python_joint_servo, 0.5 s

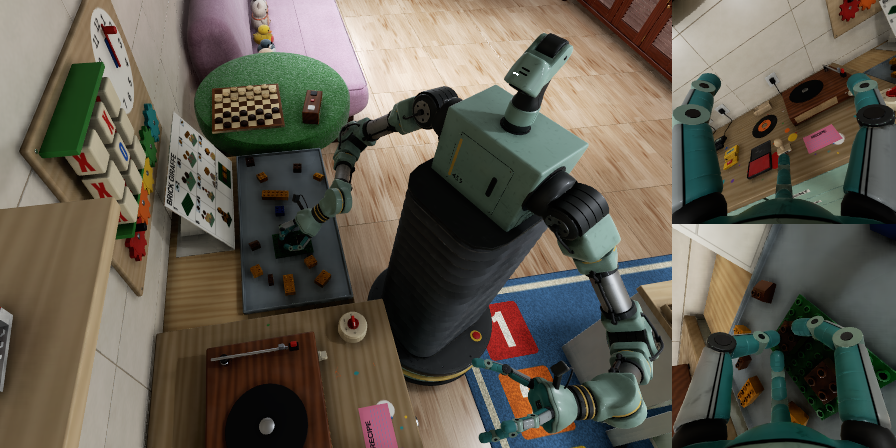R joints 10 47 -40 119 22 -91 -78, 482 -354 44, 69 -29 -67, -62 25 -74, 26, tips 0 -14 140, 24 4 144, -24 4 144. L joints -16 44 38 121 -91 55 -142, 449 379 348, 84 -53 -7, -53 -85 3, 142, tips 0 82 147, 71 -41 147, -71 -41 147. Torso joints 373. Base. Camera 802 335 1138, -36 -47 -80, -82 57 3
right.servo_j([0.169, 0.820, -0.698, 2.069, 0.376, -1.587, -1.365])
right.gripper.move(0.026)
right.move_thumb(0.000, -0.014, 0.140)
right.move_index(0.024, 0.004, 0.144)
right.move_middle(-0.024, 0.004, 0.144)
left.servo_j([-0.286, 0.775, 0.664, 2.120, -1.588, 0.952, -2.483])
left.gripper.move(0.142)
left.move_thumb(0.000, 0.082, 0.147)
left.move_index(0.071, -0.041, 0.147)
left.move_middle(-0.071, -0.041, 0.147)
torso.move(0.373)
base.move(0.000, 0.000, 0.000)

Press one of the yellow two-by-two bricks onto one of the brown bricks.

right.servo_j([0.148, 0.898, -0.599, 2.162, 0.514, -1.717, -1.293])
right.gripper.move(0.051)
right.move_thumb(0.000, -0.033, 0.146)
right.move_index(0.029, 0.015, 0.146)
right.move_middle(-0.030, 0.017, 0.147)
left.servo_j([-0.287, 0.774, 0.664, 2.121, -1.589, 0.952, -2.483])
